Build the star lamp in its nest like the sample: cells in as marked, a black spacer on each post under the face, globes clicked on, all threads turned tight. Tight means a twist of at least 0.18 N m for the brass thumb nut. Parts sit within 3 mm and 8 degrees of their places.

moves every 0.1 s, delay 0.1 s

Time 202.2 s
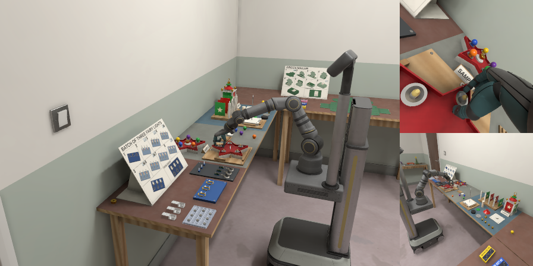C522 R531704716500600500406500535019t512517604i512562605m505537560e632636710

R500488501m500500502
R500475501
R500466501
R500465500
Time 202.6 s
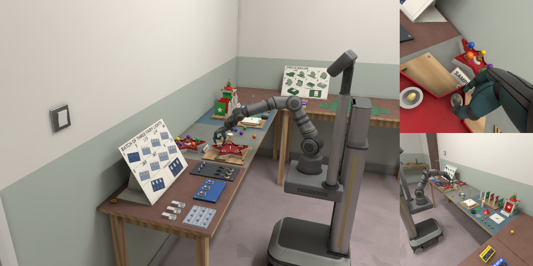C522 R531698716500600500406500535019t512517604i512562605m505536562e633636709

R500469500
R500476500
R500486501
hold
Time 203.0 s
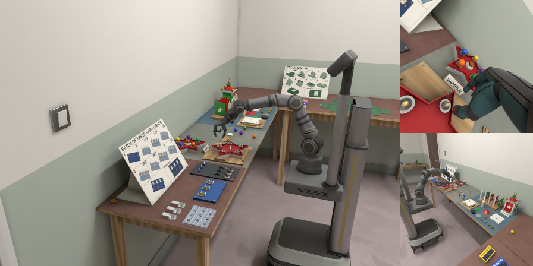C522 R531687716500600500406500535019t512517604i512562605m505536562e635635709

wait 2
Ri500501500
Rt500497501i500504501
Rt500488502i500513502
Rt500479501i500521500
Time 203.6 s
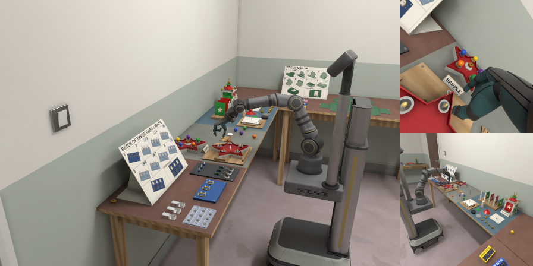C522 R531687716500600500406500535022t512515605i512565606m505536562e635635709

Rt501477498i501521497
Rt501483497i501514497
hold
hold
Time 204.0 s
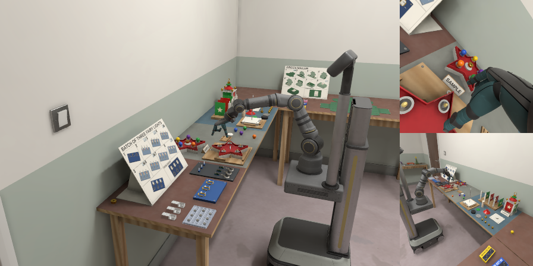C522 R531687716500600500406500535057t513492604i513586605m505536562e635635709

hold
R505502516t500503501i500497501
R510506532t500508501i500492500
R516509551t500511497i500489496
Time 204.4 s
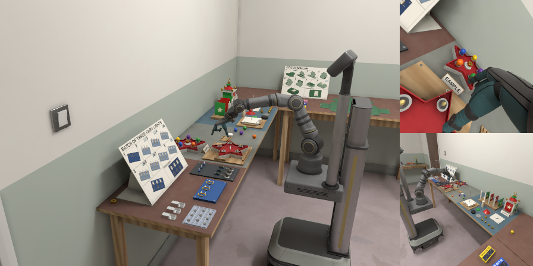C522 R532687719500600500406500535058t513491604i513587605m505536562e635635709

R519511561500501500500t500512492i500489491
R522512570t500511488i500490488e512504523
R523513572500502500500t500507496i499498500e510507527
R524514574500503500500t500505499i500495499m500500498
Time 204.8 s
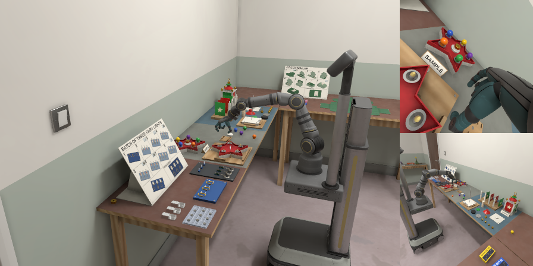C522 R539692743500600500407500536035t513506596i513571595m505536562e639635715

R523513573500503500500t500502496i500498496m500501500
R523513572500503500500t500501498i501498498m501500500
R522513569t500503499i500499500m500500499
R519515561500502500500t500498499i500501498m500500501
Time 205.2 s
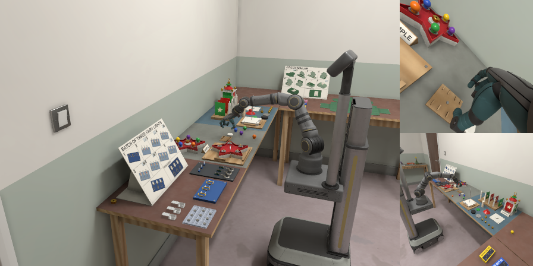C522 R547697770500600500408500539031t513509594i513570595m505537562e641639726

R516516550t500498500i500501499
R511519533t500501500i500498499m500500499
R506520519t500499498i500501498m500500501
R502514507t500502498i500499499m500499500
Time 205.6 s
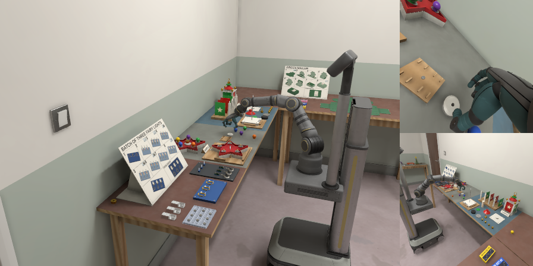C522 R553703787500600499408500540031t513509594i513569594m505537562e642646735

R500506502t500504498i500498499m500500499
Rt499499499i499501499m500501500
Rm500500501
Rm500500501
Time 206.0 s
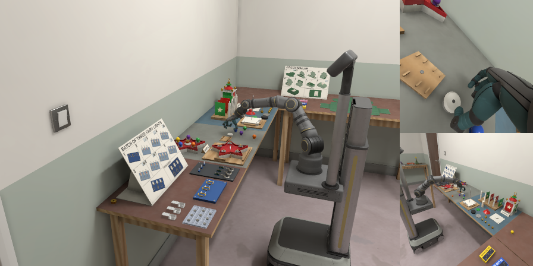C522 R553706789500600500408500540030t513510592i513569592m505537562e642648737

Rt500499500i500501500
hold
R500500499
hold
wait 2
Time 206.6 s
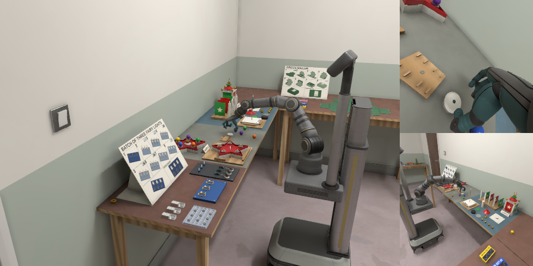C522 R553706788500600500408500540032t513509592i513570592m505537562e642647737

R500511500500505500500
R500522500500509500500
R500528500500508500500
R500526500
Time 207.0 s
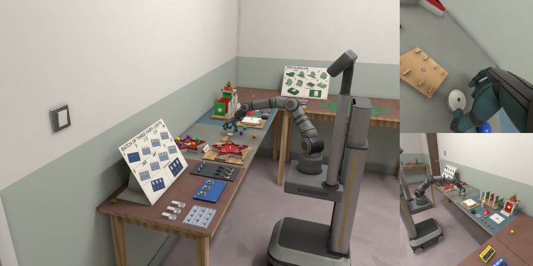C522 R553711788500600500412500547032t513509592i513570592m505537562e641647736

R500517500
hold
R500502500
R500502500500500500500t501502499i501497499
Rt501505499i501495500
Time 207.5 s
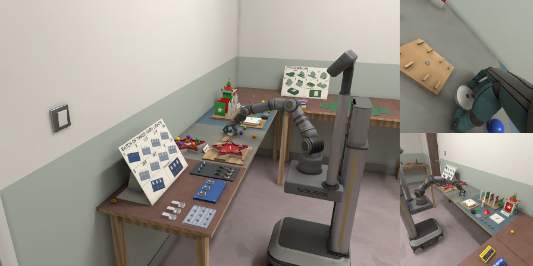C522 R553716788500600500412500548032t512509591i513570592m505537562e640648736

hold
Rt501505500i500495500
Rt500504500i500495500
R500501500500500500500i500495500
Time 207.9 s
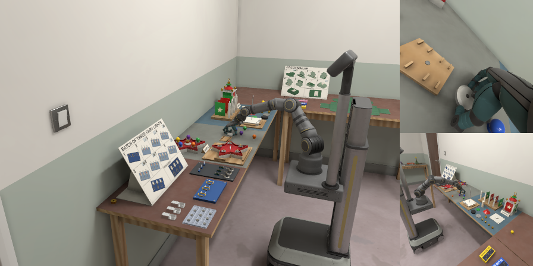C522 R553716788500600500412500548025t513513590i513566591m505537562e640648736

Rt500499500i500499500
Rt500502499i500497499m500500498
Rm500500497
Rt500504499
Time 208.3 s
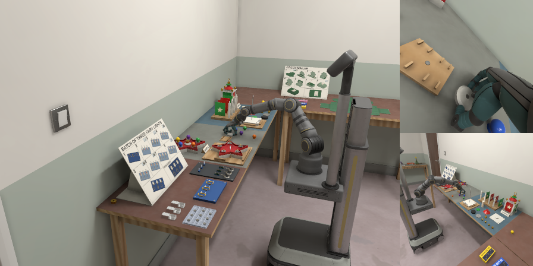C522 R553716788500600500413500548024t513514590i513564591m505537562e640648736

Ri500497500m500500497
hold
Rt501503500m500500497
hold
R500492500
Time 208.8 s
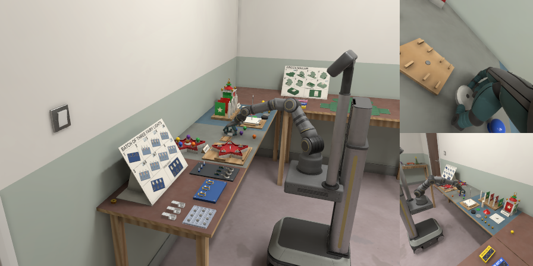C522 R553716788500600500412500548023t513515590i513564591m505537558e640648736

R500477499i500496500m500500498
R499463489500501500500
R497456471500502500500
R495462450500504500500e508473466
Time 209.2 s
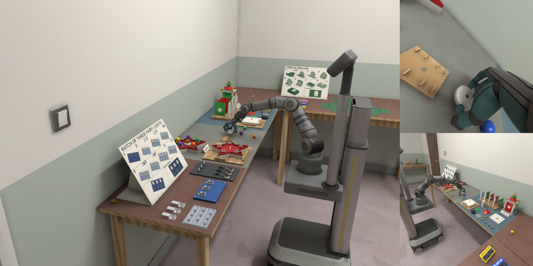C522 R553710787500600500413500549023t514515591i513564592m505537555e641646734

R494475435500504500500
R494487427500505500500
R493492424500505500500
R493492424500505499500
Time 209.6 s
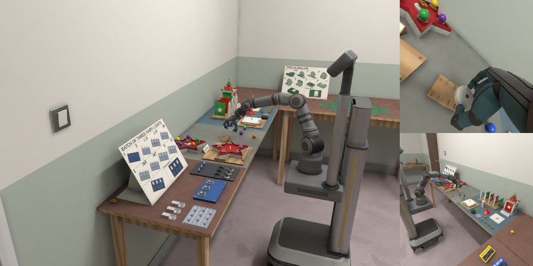C522 R551699765499600500415499553023t514515591i513564592m505537555e644635719

R493493424499505499500
R493493426499505500500
R493493427499505500500
R493495433
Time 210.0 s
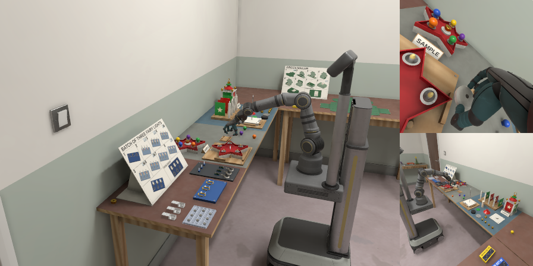C522 R549696736500600500419499559023t514515591i513564592m505537555e646630705

R494500441500502500500
R496508456
R497517474499501500500
R498517489
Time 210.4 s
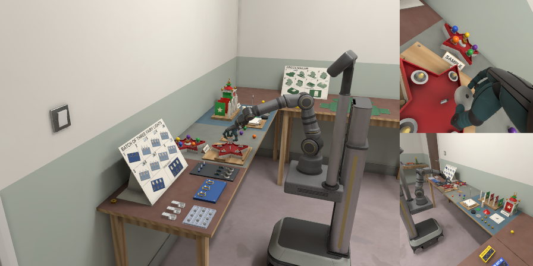C522 R547696713499600501421499562023t514515591i513564592m505537555e646630700

R499511497
hold
hold
hold
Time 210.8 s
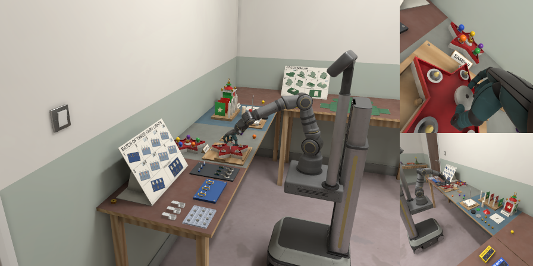C522 R546701710500600500421500562023t514515591i513564592m505537555e644630700

hold
hold
R500499502
hold
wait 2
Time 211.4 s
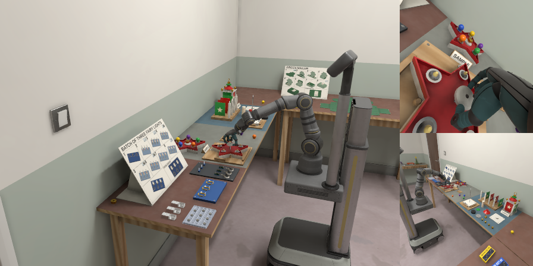C522 R546701710500600500421500562023t514515591i513564592m505537555e644630700

R500500501
R500502501
R500504501500500501500
R500505501
R500505501
R500506501
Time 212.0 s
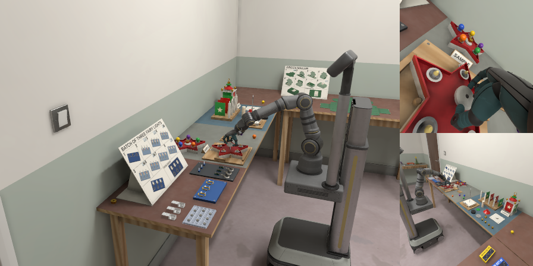C522 R546702710499600500421499562023t514515591i513564592m505537555e644630700

R500506501
R500506501
R500505500
R500505500
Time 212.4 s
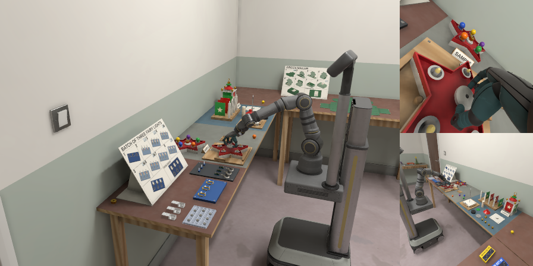C522 R546704711499600500421499562023t514515591i513564592m505537555e643631700

R500505500
R500506501
R500506501t499504499i501496498
hold
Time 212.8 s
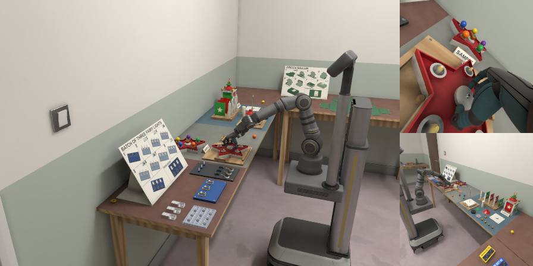C522 R546706711499600500421499562023t514515591i513564592m505537555e642631701

hold
hold
Rt500503500i500497500
Rt500501500i500499500
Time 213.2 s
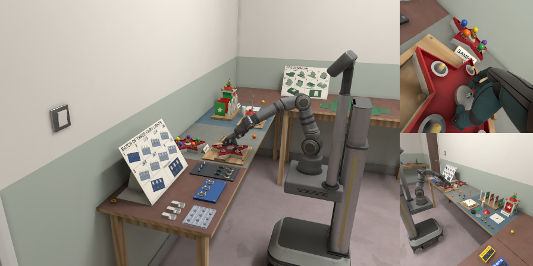C522 R546707711499600500421499562023t513515590i514563591m505537555e642631701

Rt500499500i500501500
Rt500498500i500501500
Rt499498500i500502500
Rt499497500i500502500
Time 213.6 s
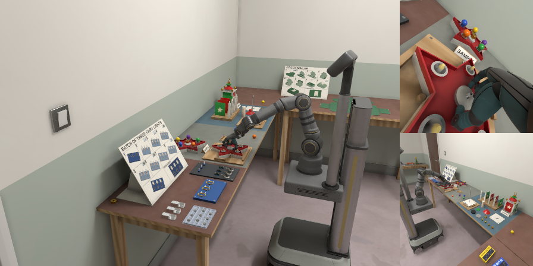C522 R546707711499600500421499562025t513514591i514565591m505537555e642631701

Rt499497500i500504500m500500501
Ri499503500m500500504
Rt501499500m500500505
Rt501499500m500500505
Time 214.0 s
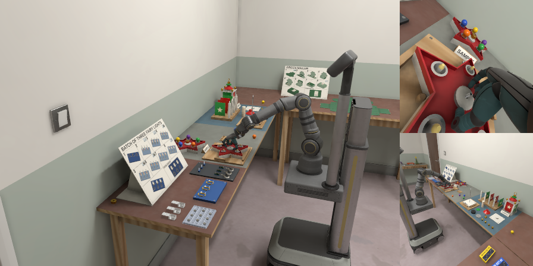C522 R546707711499600500421499562029t512510591i513568591m505537556e642631701

R500498500m500500504
R500486500
R500471500
R500460501
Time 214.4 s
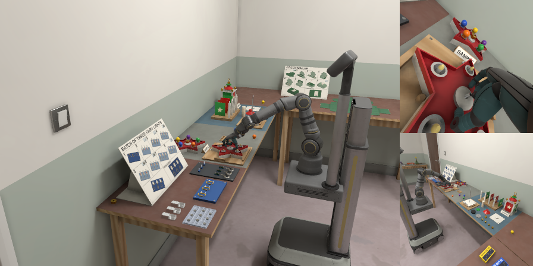C522 R546706711499600500421499562030t513509591i513569591m505536562e643631700

R500457500
R500463501
R500471501
R500483501
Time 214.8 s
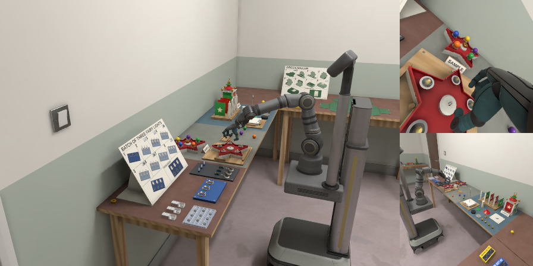C522 R546691710498600500421499562031t513509591i513569591m505537562e647629698

hold
hold
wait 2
Rt501499503i500503505m500500504
Rt501494509i502509511m499504519
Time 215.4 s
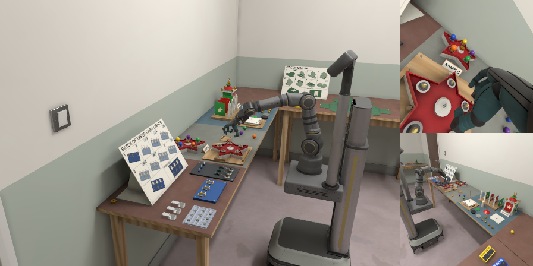C522 R546687710499600500421499562031t513509591i513569591m505537562e647629698

Rt501487512i502516512m499520535
Rt499483509i504516507m500546537
Rt500487504i505507503m501548524
Rt499492501i505504501m501532508
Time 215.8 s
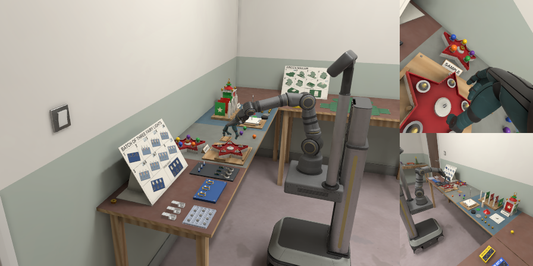C522 R546687710499600500421499562059t514497603i515585604m504554597e647629698

Rm501516500
hold
hold
R504502514t500504501i500492501m500493500
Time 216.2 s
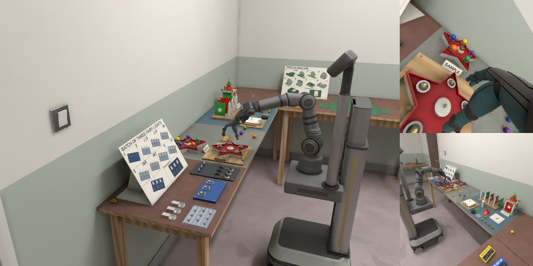C522 R546687710499600500421499562081t513490603i520589604m505588605e647629698

R509504528t500510501i500486501m500487500
R515506544500501500500t500515501i500486501m500487500
R518507553t500513500i500488500m500488500
R521509561500502500500t500511500i500488500m500488500
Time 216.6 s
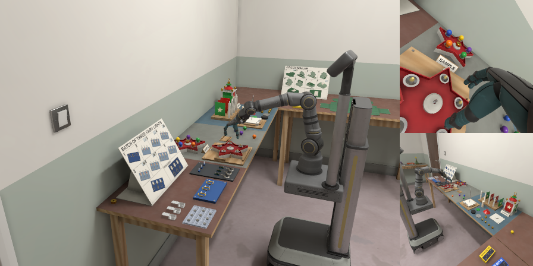C522 R549688719499600500422499562066t513499605i520577605m505578605e649629698

R522509565500503500500t500508500i500494500m500492500
R522509566501504499500t500506500i500499500m500498500
R522510566501504499500t500502500i500498500m500499500
R522510565500503499500t500504500i500497500m500496500
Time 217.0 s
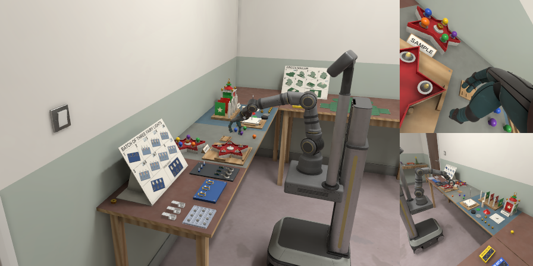C522 R557691743499600500424499565045t513510605i520567605m505568605e651629700

R522509565500503500500t500501500i500499500m500499500e497504524
R522509563500503500500t500507500i500497500m500497500
R521509560501503500500t499500500i500499500m500500501
R518508552t500504500i500497500m500497500
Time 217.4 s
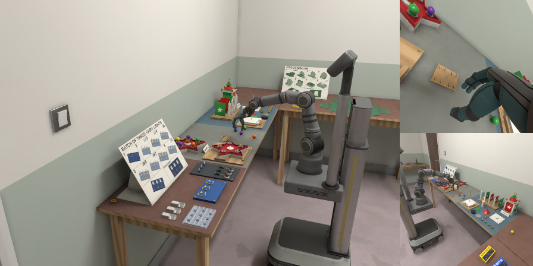C522 R565695767499600500426500568040t513513605i520565606m505566605e650630709

R515507544500502500500t500499500i501500500m500499500
R511505534500501500500
R508504525t500499500
R505502514
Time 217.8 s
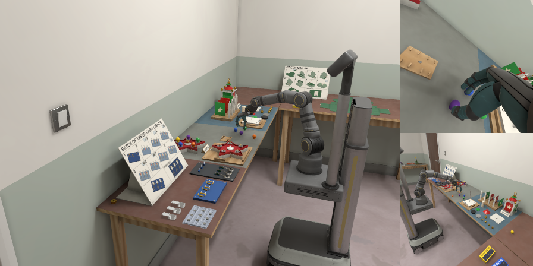C522 R571698785500600500428500569037t513515605i520564606m505564605e648633717

R502501506
hold
hold
hold
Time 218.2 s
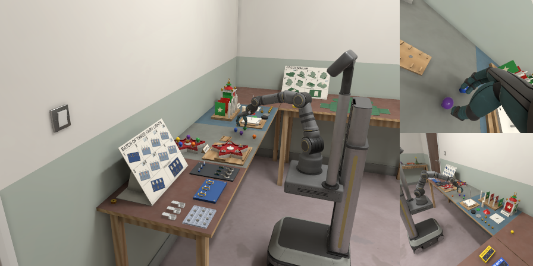C522 R572698789500600500428500569037t513514605i521564606m505564605e648634720

hold
hold
R500499499
hold
R499500499
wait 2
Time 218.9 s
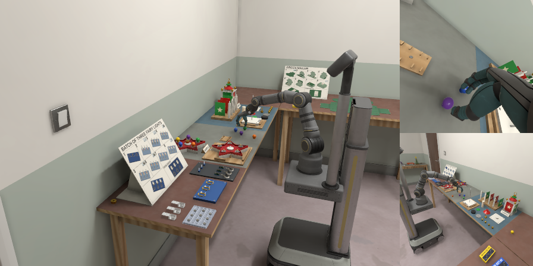C522 R572698788500600500428500569037t513514605i521564606m505564605e648634719

hold
R500508501
R500516501
R500521501
R500521501
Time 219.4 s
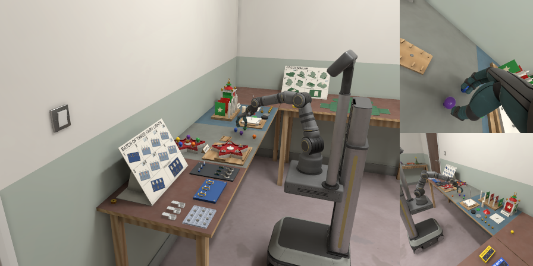C522 R572701789500600500428500569037t513514605i521564606m505564605e648634720

R500520501
R500517500
R500510500
hold
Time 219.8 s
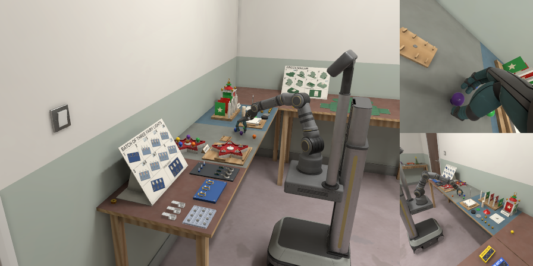C522 R572709789500600500428500569037t513514605i521564606m505564605e647635722

hold
Rt500503500i499496500m500497500
Rt500505500i499494500m500495500
Rt500505500m500495500
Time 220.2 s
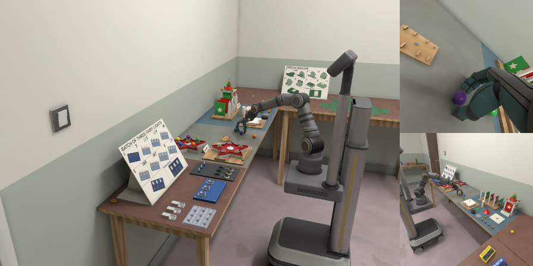C522 R572710789500600500428500569036t513515605i520564606m505564605e647636722

Rt500505500i500494500m500495500
Rt500505500i500494500m500495500
Ri500494500m500495500
Rt500505500i500494500m500495500
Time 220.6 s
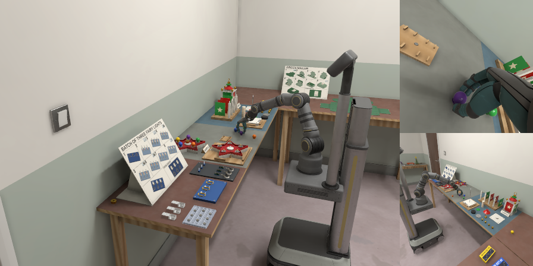C522 R572710789500600500428500569024t513520605i520556606m505557605e647636722

Rt500500499i500499500m500495500
Rt500501499i500498499m500499499
Rt501509498i499495498m500497498
Rt501516496i499492497m500495497
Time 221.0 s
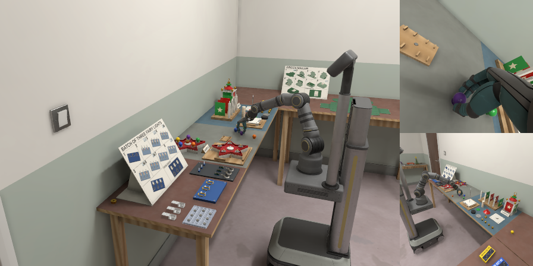C522 R572709789500600500428500569021t513520605i520554606m505553606e647636722

Ri499493498m500495498
Ri499493498
Rt502513497
Ri499492498
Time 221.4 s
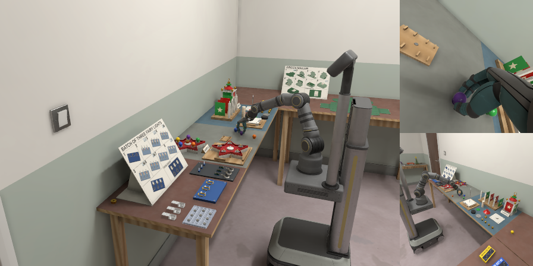C522 R572710789500600500428500569018t512523604i520553605m505553605e647636722

hold
hold
R499485499500501499500
R497470495
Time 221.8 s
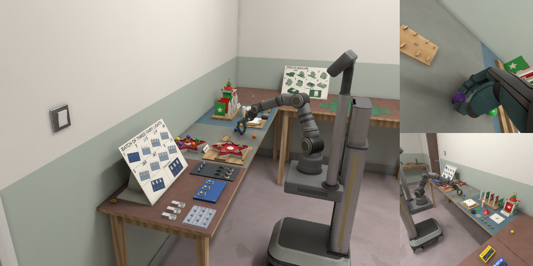C522 R572709789500600500428500569018t513523604i520553606m506553605e647636722

R490461478500503500500
R483463460500505500500
R477473443500507500500
R473483435500507500500
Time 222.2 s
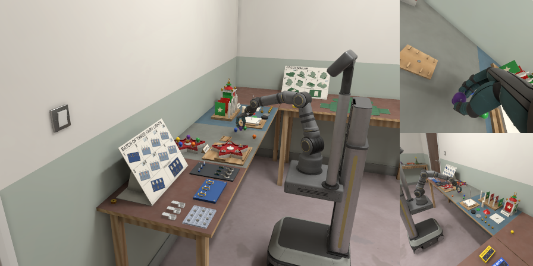C522 R569697781500600500431500572018t513523604i520553606m506553605e647632715

R472490431500507500500t502514496i498491497m499495498
R471492431500508500500t502516495m499494498
R471492432499508500500t502518494i498490496m500493497
R472492435499507500500
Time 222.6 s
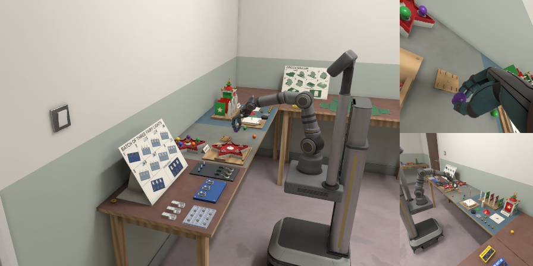C522 R559692756500600501438500578017t513523604i520553606m505553605e647630705

R476493442499505500500i499489497
R480496451500504500500
R485503465
R490509477
